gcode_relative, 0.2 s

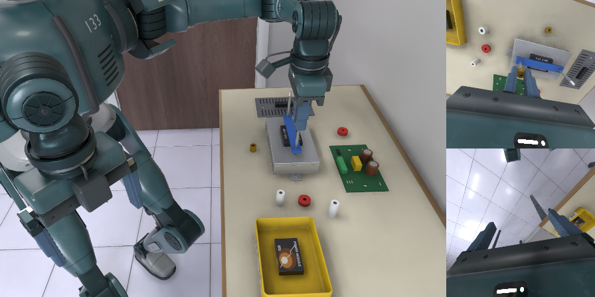R 391 -144 946, 0 0 -100, 0 100 0, 110. L 433 292 890, 0 -1 -100, -68 73 -1, 15. Base. Camera 710 -232 1325, -52 54 -66, 74 67 -3

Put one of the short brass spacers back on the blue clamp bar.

T2 G91 G1 X-0.1 Y0.2 Z-2.4 A0.0 B0.0 C0.0 S8.9
